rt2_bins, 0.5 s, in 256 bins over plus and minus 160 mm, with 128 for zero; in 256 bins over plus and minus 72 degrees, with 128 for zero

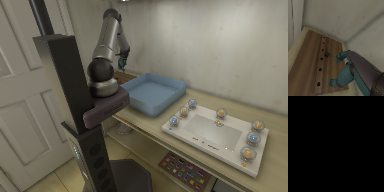R 538 438 134, -1 0 -100, 39 92 0, 65, tips 15 7 124, 24 87 125, 6 87 125, -10 41 66, -22 38 59. Base. Camera -302 -609 606, 63 60 -49, 66 -75 -5

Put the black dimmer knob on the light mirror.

0 137 199 84 128 128 144 83 128 128 128 128 128 128 128 128 128 128 128 128 128 128 128 128 128 128
